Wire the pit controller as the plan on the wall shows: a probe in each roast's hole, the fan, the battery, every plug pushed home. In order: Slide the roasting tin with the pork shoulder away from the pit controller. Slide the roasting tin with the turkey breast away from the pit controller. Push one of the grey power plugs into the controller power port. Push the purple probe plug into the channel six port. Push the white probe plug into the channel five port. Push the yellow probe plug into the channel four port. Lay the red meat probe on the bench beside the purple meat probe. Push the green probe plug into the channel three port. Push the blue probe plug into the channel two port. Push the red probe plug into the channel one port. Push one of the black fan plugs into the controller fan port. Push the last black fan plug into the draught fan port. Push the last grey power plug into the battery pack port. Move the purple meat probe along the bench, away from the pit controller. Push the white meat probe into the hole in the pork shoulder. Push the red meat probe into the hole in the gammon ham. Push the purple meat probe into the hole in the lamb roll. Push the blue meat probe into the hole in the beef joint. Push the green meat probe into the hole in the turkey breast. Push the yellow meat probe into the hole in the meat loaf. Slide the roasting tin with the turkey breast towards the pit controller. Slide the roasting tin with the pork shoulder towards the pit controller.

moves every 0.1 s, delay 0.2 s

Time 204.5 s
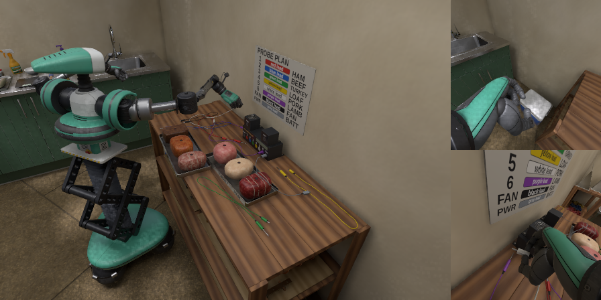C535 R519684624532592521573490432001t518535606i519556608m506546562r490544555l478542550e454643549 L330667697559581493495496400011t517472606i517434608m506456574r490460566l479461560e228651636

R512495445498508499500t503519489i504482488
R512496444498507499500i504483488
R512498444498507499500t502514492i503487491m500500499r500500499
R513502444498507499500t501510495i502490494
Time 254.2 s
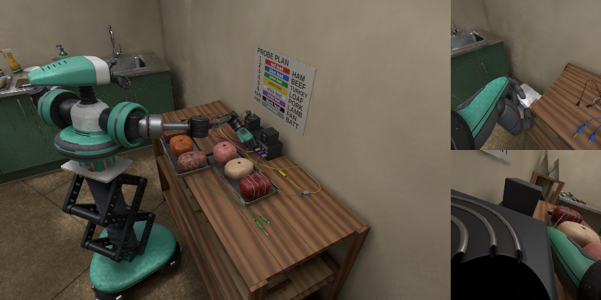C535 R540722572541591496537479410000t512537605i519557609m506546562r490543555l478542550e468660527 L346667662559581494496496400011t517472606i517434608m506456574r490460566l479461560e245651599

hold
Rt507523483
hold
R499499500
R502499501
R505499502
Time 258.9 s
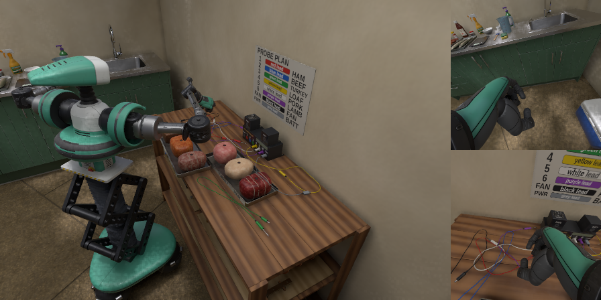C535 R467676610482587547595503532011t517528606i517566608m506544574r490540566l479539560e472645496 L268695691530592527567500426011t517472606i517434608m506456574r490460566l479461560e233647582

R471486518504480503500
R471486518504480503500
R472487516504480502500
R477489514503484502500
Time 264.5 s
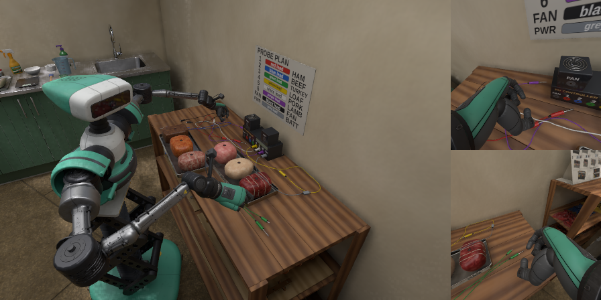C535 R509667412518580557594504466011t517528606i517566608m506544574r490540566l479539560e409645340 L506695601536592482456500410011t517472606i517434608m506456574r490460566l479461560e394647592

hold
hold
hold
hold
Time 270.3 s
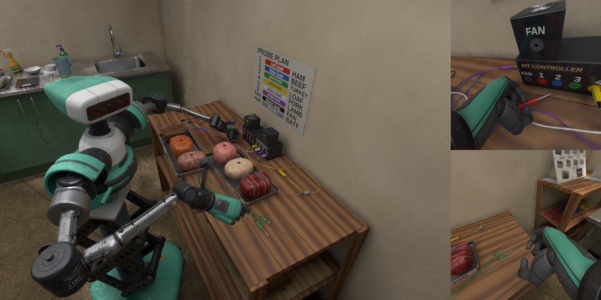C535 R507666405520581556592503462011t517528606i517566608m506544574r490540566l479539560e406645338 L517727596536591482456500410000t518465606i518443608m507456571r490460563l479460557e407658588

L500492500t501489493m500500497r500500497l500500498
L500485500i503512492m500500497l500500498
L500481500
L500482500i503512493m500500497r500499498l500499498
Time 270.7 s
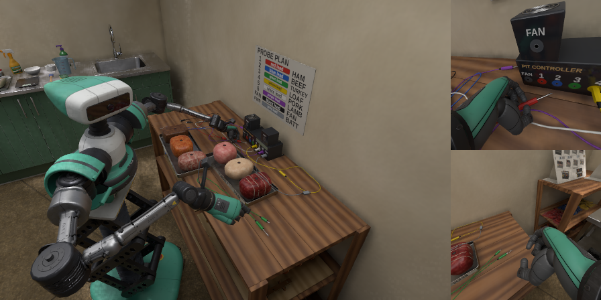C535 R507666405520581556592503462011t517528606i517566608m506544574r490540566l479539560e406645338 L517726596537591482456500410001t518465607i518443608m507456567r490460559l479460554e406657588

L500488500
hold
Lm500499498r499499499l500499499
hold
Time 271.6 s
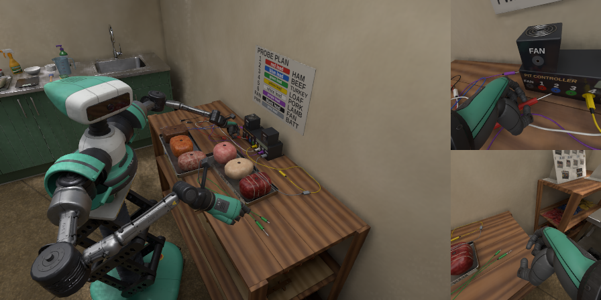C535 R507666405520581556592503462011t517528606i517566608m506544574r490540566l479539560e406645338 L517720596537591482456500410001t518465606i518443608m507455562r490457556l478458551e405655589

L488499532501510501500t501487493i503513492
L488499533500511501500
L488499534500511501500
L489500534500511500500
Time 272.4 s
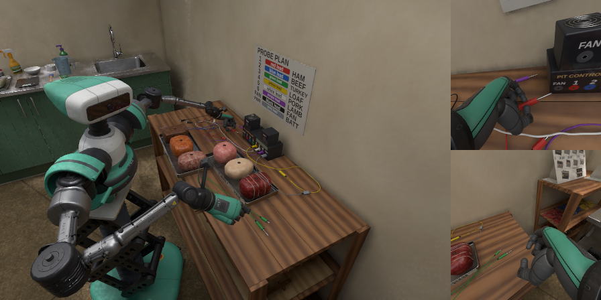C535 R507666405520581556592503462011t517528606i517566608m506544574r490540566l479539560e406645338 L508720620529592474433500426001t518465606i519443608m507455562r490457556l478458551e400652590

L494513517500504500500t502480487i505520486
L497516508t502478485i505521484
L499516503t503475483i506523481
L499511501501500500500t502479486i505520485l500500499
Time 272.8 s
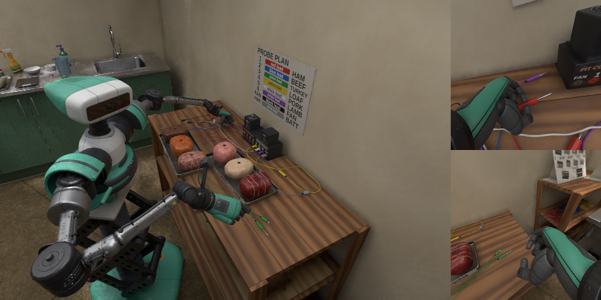C535 R507666405520581556592503462011t517528606i517566608m506544574r490540566l479539560e406645338 L505723630526592472426500432001t518465607i518444609m507455562r490457556l478458551e403655589

L500505500t501483489i504517488m500499499r500499498
Lt501487493i503513492
L500500499t501488493i503512492r500500499
Lr500500501
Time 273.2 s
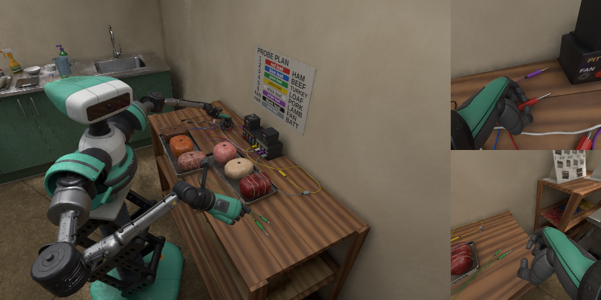C535 R507666405520581556592503462011t517528606i517566608m506544574r490540566l479539560e406645338 L505727631526593473426501432001t518465607i518443609m507455562r490456555l478458550e404657589

Lt500494497i501506497r500500501
Lt500500501i500501500r500500499
Lt500501500i500499500r500500499
Lt500502500i500498500
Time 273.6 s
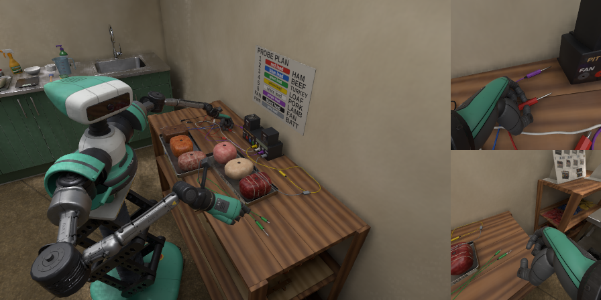C535 R507666405520581556592503462011t517528606i517566608m506544574r490540566l479539560e406645338 L505727630526593473426501432002t518466607i518443609m507454561r490456555l478458550e404656589

Lt500502500i500497500
Lt500503500i499497500m500500501r500500501
Lt500506500i499492499m500501505r500500503l500500503
Lt499504500i499494499m500501506r500502503l501503504
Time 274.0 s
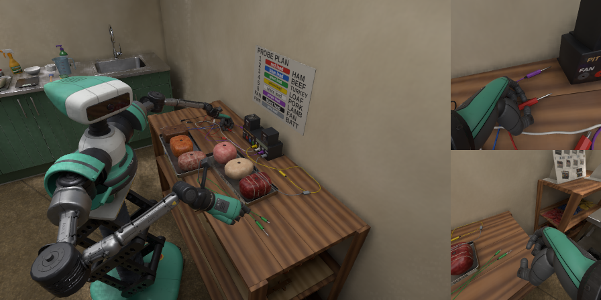C535 R507666405520581556592503462011t517528606i517566608m506544574r490540566l479539560e406645338 L505727630526593473426501432006t518468607i518440609m507454562r490456555l478458550e404656589

Lm500502508r500502505l501502504
Lm500501507r500503507l501502506
L500496500
L500490500m499500504r499500503
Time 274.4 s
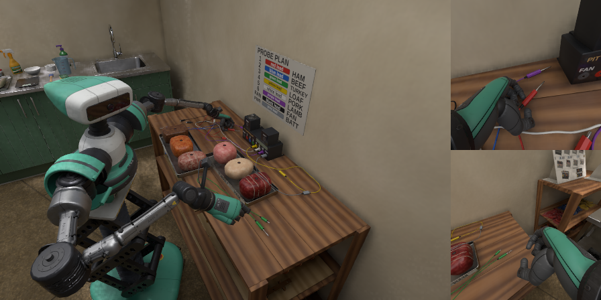C535 R507666405520581556592503462011t517528606i517566608m506544574r490540566l479539560e406645338 L504727630526593473426501432012t517472607i517434608m507456570r490459561l479460555e404656589

L500480496r500500502l500500502
L501470490499500501500r500500502
L503466477
L506469462500500500500
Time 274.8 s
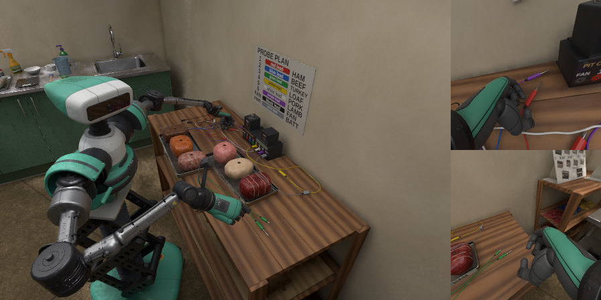C535 R507666405520581556592503462011t517528606i517566608m506544574r490540566l479539560e406645338 L505720629526593472426500432012t517472607i517434608m506457574r490460565l478461559e401653590

L508474451
L509477447
L509477447
L509478447
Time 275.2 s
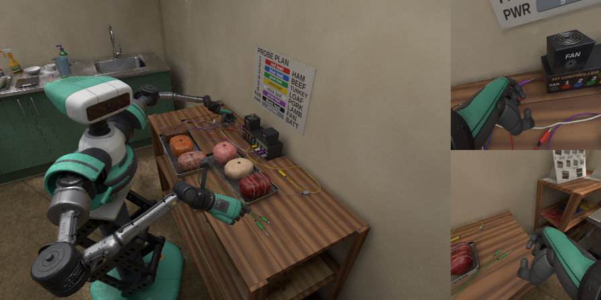C535 R507666405520581556592503462011t517528606i517566608m506544574r490540566l479539560e406645338 L508709611526593472426500432012t517472607i517434608m506457574r490460566l478461559e396646591

L509478447500500499500
L509481446
L509483445
L509485444
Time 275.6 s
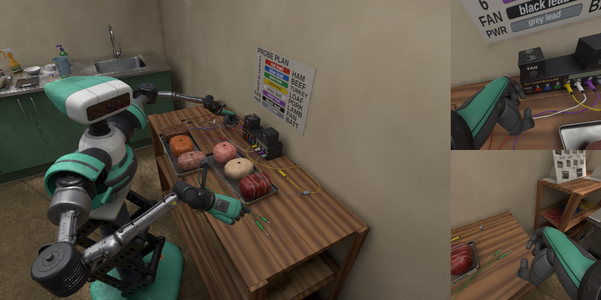C535 R507666405520581556592503462011t517528606i517566608m506544574r490540566l479539560e406645338 L511701589527592473427501432012t517472607i517434608m506457574r490460566l478461559e396645591

L509487445
L509489444e521511496
L509492444500501499500
L510492443
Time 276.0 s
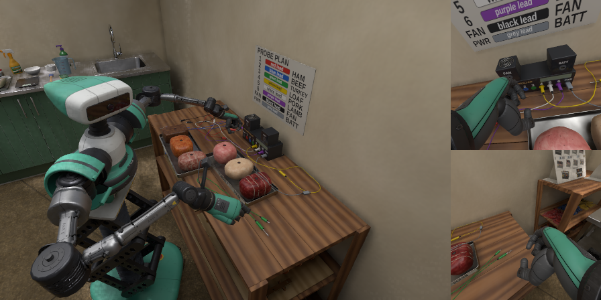C535 R507666405520581556592503462011t517528606i517566608m506544574r490540566l479539560e406644338 L515696566527592472427501432012t517472607i517434608m506457574r490460566l478461559e402650590

L509497443
L510498443
L510499442500500500500
L510499442
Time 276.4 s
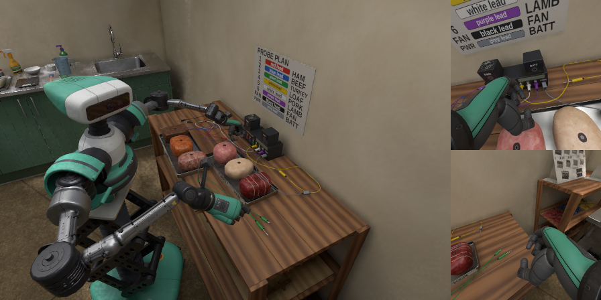C535 R507666405520581556592503462011t517528606i517566608m506544574r490540566l479539560e406644338 L519693543528592472426502433012t517472607i517434608m506457574r490460566l478461559e414656585

L509500442500500499500e538514475
L509501443e537512472
L509501443e536512469
L510502443e535512465
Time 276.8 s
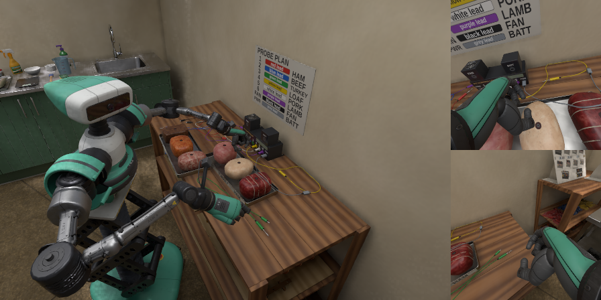C535 R507667405520581556592503462011t517528606i517566608m506544574r490540566l479539560e406645338 L523694520528592472426503432012t517472607i517434608m506457574r490460566l478461559e430663575

L509505443500500499500e533510462
L510506443e530509460
L509508443e528508457
L509509443e525507455
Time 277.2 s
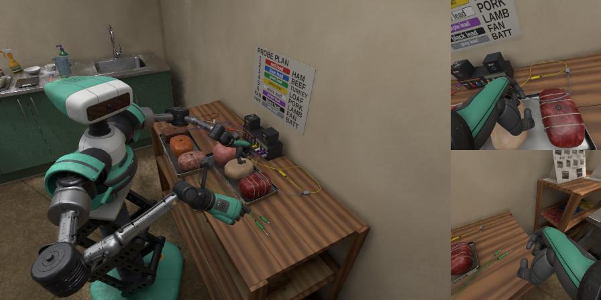C535 R507666405520581556592503462011t517528606i517566608m506544574r490540566l479539560e406644338 L527695496529592472426503432012t517472607i517434608m506457574r490460566l478461559e443667560

L509509444500500499500e522505454
L509511444e519504452
L509512444e516503450
L509513444500500499500e512502449
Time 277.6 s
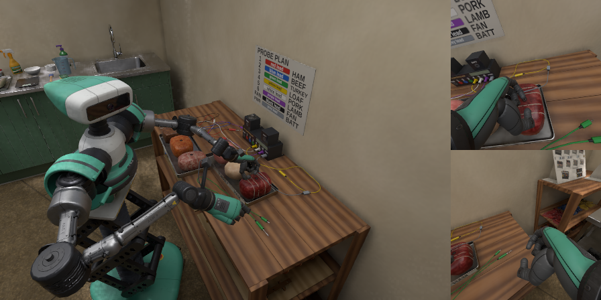C535 R507666405520581556592503462011t517528606i517566608m506544574r490540566l479539560e406645338 L531699473529592473426503432012t517472607i517434608m506457574r490460566l478461559e452669541

L509515445e508501447
L509517446e504500446
L507521452500500499500e500501450
L506527462e497504458
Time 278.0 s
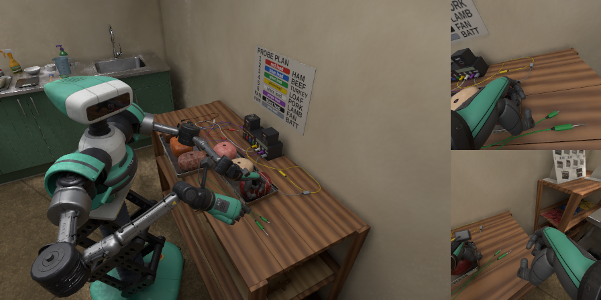C535 R507666405520581556592503462011t517528606i517566608m506544574r490540566l479539560e406644338 L534706451530592473426504433012t517472607i517434608m506457574r490460566l478461559e456670519

L504531476
L503529488
L501520497e498503494
L500509500
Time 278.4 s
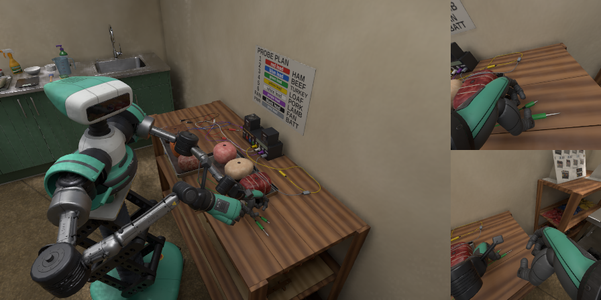C535 R507667405520581556592503462011t517528606i517566608m506544574r490540566l479539560e406645338 L536717439530591473426505433012t517472607i517434608m506457574r490460566l478461559e454672506

hold
hold
hold
L500500500
hold
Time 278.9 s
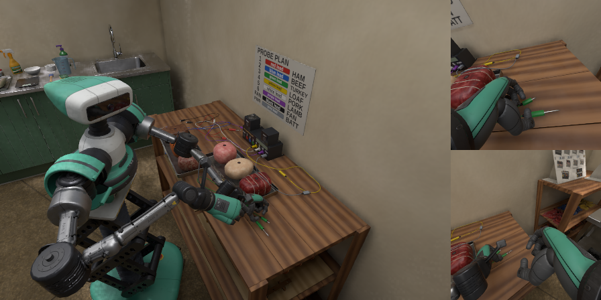C535 R507666405520581556592503462011t517528606i517566608m506544574r490540566l479539560e406645338 L536719439531591473426505433012t517472607i517434608m506457574r490460566l478461559e454672505

L499501500
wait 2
L500499500
hold
L502499501502500498500
L504500504505499495500e501495498
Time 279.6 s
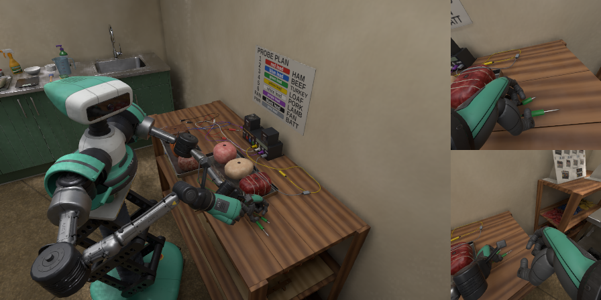C535 R507666405520581556592503462011t517528606i517566608m506544574r490540566l479539560e406645338 L536720439531591473426505433012t517472607i517434608m506457574r490460566l478461559e454672505

L508500507508498491500e501495495
L511500510511498488500e499497493
L512501511513498487500
L512501511513498486500
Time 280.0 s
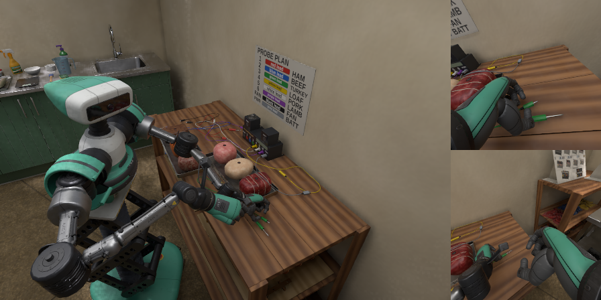C535 R507666405520581556592503462011t517528606i517566608m506544574r490540566l479539560e406645338 L540720442541590483429519432012t517472607i517434608m506457574r490460566l478461559e454670504

L509504509511498488500
L504510504507499493500
L497512497
L490511490500500500500
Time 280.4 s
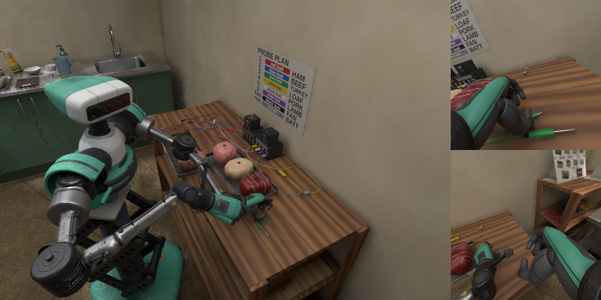C535 R507666405520581556592503462011t517528606i517566608m506544574r490540566l479539560e406644338 L544721446554584497435540436012t517472607i517434608m506457574r490460566l478461559e453672499

L489507490496500503500
L493504495492500508500
L499502502489500511500e506495514
L501502504487500513500
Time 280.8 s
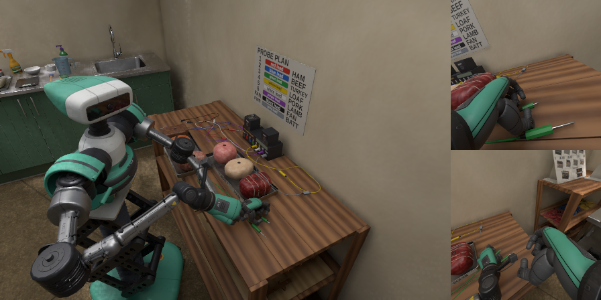C535 R507666405520581556592503462011t517528606i517566608m506544574r490540566l479539560e406645338 L540725443551586493433534434012t517472607i517434608m506457574r490460566l478461559e452673498

L502502504487500513500
L501502502489501512500
L500503501492501508500
L500506501
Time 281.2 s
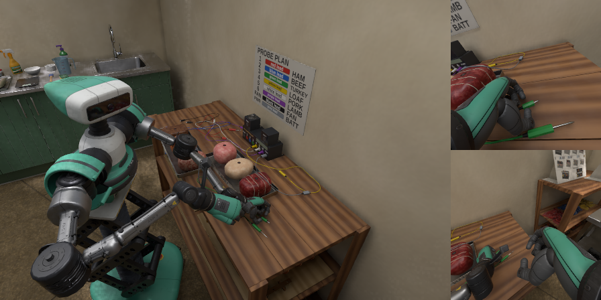C535 R507666405520581556592503462011t517528606i517566608m506544574r490540566l479539560e406645338 L540726443535591478429510430012t517472607i517434608m506457574r490460566l478461559e454672503

L500508501
hold
hold
hold
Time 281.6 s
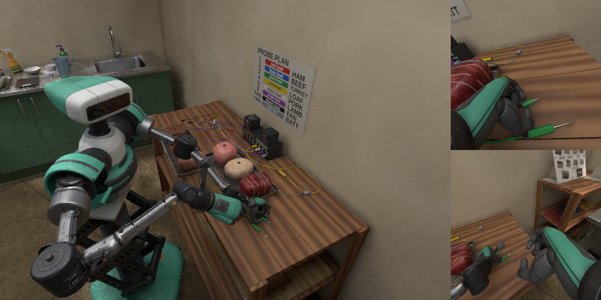C535 R507666405520581556592503462011t517528606i517566608m506544574r490540566l479539560e406645338 L540728443532591474429506430011t518472606i517434608m506457574r490460566l478461559e453673504

Lt500497500i501503500
Lt500495500i501505500
L500501501500499500500i501505500
Li500505500
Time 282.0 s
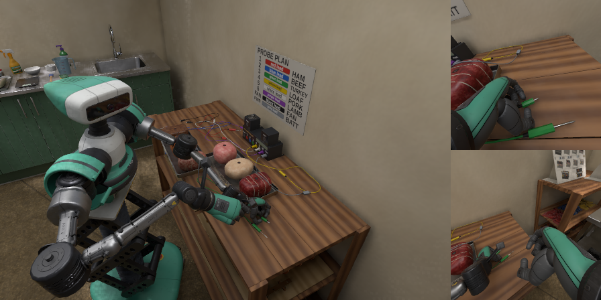C535 R507666405520581556592503462011t517528606i517566608m506544574r490540566l479539560e406645338 L540728443532591474429506430008t518470606i518436608m506457574r490460566l478461559e453673504

Li500505500
Lt499499500i500505500
Lt499498500i500506500
Lt500497498i501505497
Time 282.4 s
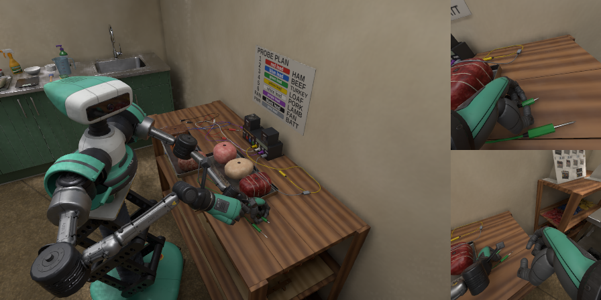C535 R507666405520581556592503462011t517528606i517566608m506544574r490540566l479539560e406645338 L540728444532591474429505430003t518467606i518442609m506457574r490460566l478461559e453673504

Lt501488493i503513491m500500497r500500498l500500498
Lt503479486i505520484r500500497l501500497
L500499499t502482490i504516489m501500497
L500494500t501485493i503514492m500500497r500500497l501499497
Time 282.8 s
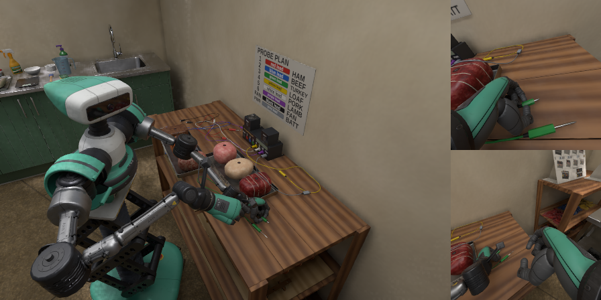C535 R507666405520581556592503462011t517528606i517566608m506544574r490540566l479539560e406645338 L540729444532591475429505430000t518465605i519444607m506457572r490460564l479461558e453673504

L500488500t500489495i502511494m500500497r500500497e504492504
L500482500m500500497l500500498e506487505
L500478500t501489495m500500497r500500497l500500498
L500477500500500501500
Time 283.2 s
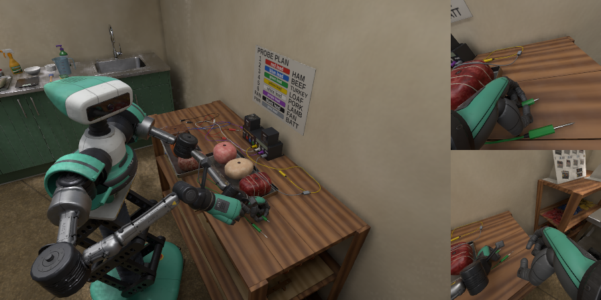C535 R507666405520581556592503462011t517528606i517566608m506544574r490540566l479539560e406645338 L540725444533591475429506430000t518465606i519444608m506457568r490460561l479460555e455670505

L500480500m500500497r500499497l500499498
L500487500
hold
Lm500499498r499499499l500499499
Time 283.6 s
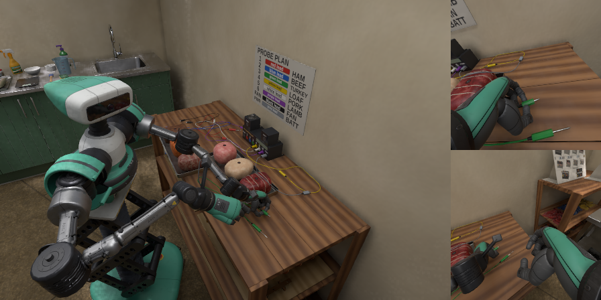C535 R507666405520581556592503462011t517528606i517566608m506544574r490540566l479539560e406645338 L540717444532591475429505430000t518465606i519444608m506457565r490459557l479459552e456667506

hold
L499497501500499500500
L498487508499496500500t502489494m500499499r500499499
L498476517497493500500
L498465529496489500500t502488493i503512493r500499499
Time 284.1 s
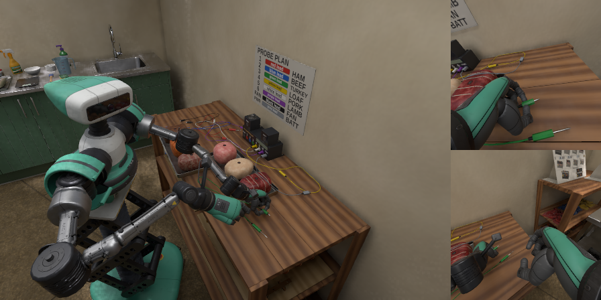C535 R507666405520581556592503462011t517528606i517566608m506544574r490540566l479539560e406645338 L540715444532591475431505428001t518465606i519444608m506455563r490458556l478458551e456667507

L496460537495486500500t502485492i503514491e506486529
L496461544495484501500t502483490i504517489e504486533
L495466548494484501500t502481488i504518487e501490535
L495473553495485501500t503479486i505520485e498495537
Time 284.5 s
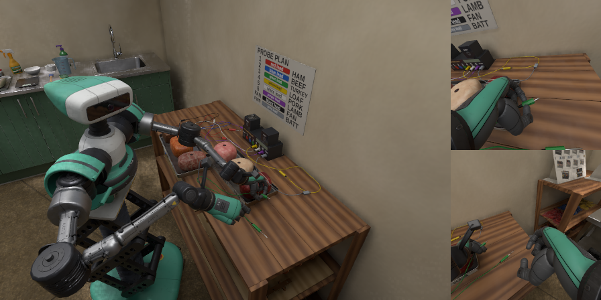C535 R507666405520581556592503462011t517528606i517566608m506544574r490540566l479539560e406645338 L539700458537589475445500417001t518465606i519444608m506455562r490457556l478458551e458662519

L495478556495485501500t503476484i505522483e495497538
L494487558495484501500e493500538
L494493559495484501500t503477485e490502537
L495498560495484501500e488503537
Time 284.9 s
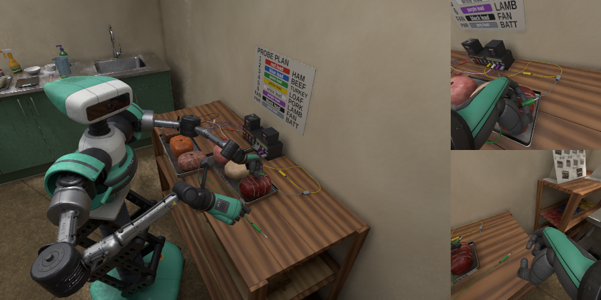C535 R507666405520581556592503462011t517528606i517566608m506544574r490540566l479539560e406645338 L537691480542588476464492407000t519465606i519444608m506455562r490457556l478458551e457661534

L495499560494484501500e486503535
L494500559494484500500t503478486i505521485l500500499e485503534
L494501559495485500500t502482489i504518488m500500499r500499499l500499499e484502532
L494503559495485501500t501487492i503514491m500499498r500499498l500499498e483502529
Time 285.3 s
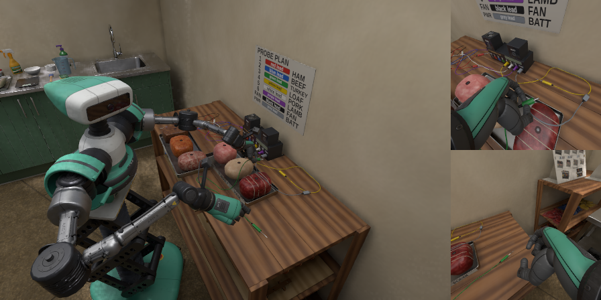C535 R507666405520581556592503462011t517528606i517566608m506544574r490540566l479539560e406644338 L535690504546586479485484402000t519465606i519444608m506455562r490457556l478458551e451662549

L495504559495484501500t501490495i502511494m500500499r500499499l500499499e482502527
L495506558495484501500e482501525
L494511558495484501500m500501501r500500501l501501501e481502524
L495513557495485500500e481502522
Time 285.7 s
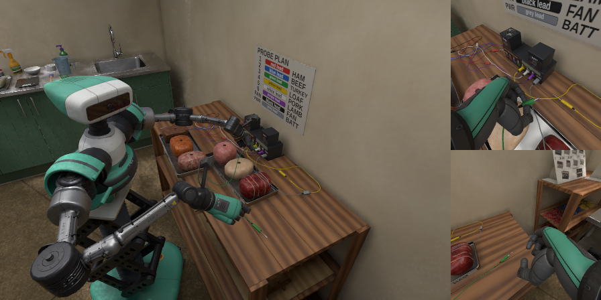C535 R507666405520581556592503462011t517528606i517566608m506544574r490540566l479539560e406645338 L533692529550585483507477403001t518465606i518444608m506454561r490456554l478457550e444663560

L495516557495485500500e482502519
L495519555495485501500e484503516
L495522554495484501500e486503513
L495527551494484500500e488504510
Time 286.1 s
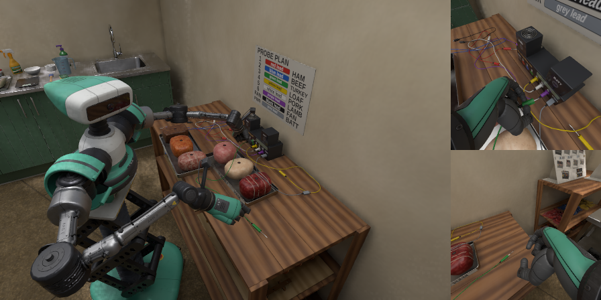C535 R507666405520581556592503462011t517528606i517566608m506544574r490540566l479539560e406644338 L531698552552584488527470408001t518465606i519444608m506455562r490457555l478458550e437664568

L497529549495485500500
L498534540497490500500t501488494i502512493m500500501
L500538529t501485492i503514491
L502535516t502483490i502517489
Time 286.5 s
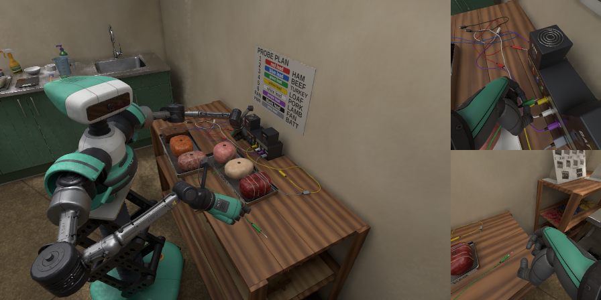C535 R507666405520581556592503462011t517528606i517566608m506544574r490540566l479539560e406644338 L530711572554584493544464418001t518465606i520444608m506455562r490457555l478458550e433666571

L503527507t503480487i500519486
L502514502t504478486i504520485
Lt503479486
Lt502483490i503516489m500499499r499500499
